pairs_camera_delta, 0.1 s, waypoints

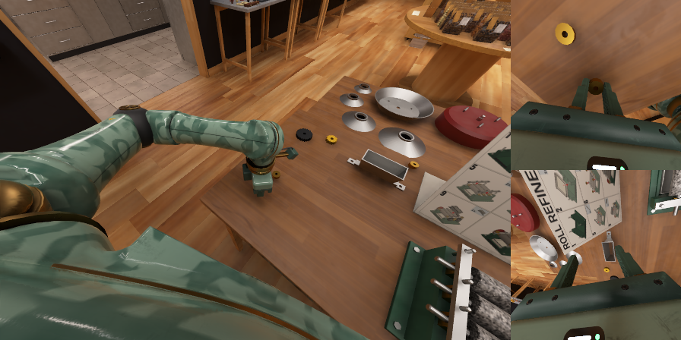R 522 -52 247, 13 29 95, -60 78 -16, 68. L 13 57 524, 0 57 82, 11 81 -57, 25. Base. Camera 1320, 0 -58 -82

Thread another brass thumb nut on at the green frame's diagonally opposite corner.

R: position x=+0 y=+0 z=+1 rotation rx=-0.2 ry=+0.4 rz=-0.2 grip=+1 | L: position x=+0 y=-6 z=-11 rotation rx=+0.0 ry=+0.5 rz=-0.1 grip=-25 | base forward=+0 left=+0 turn_left=+0.0
